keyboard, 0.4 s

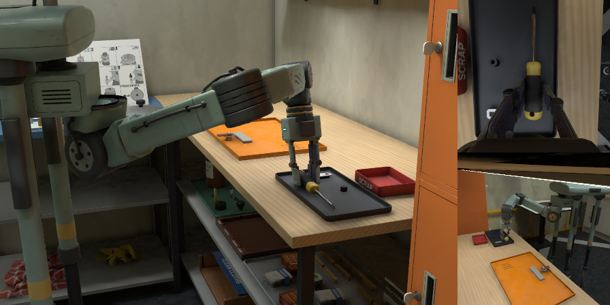R 176 452 1287, 7 97 -24, -96 0 -29, 32. Base. Camera 482, -1 29 96, 100 2 0

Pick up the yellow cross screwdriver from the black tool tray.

> r5 x31
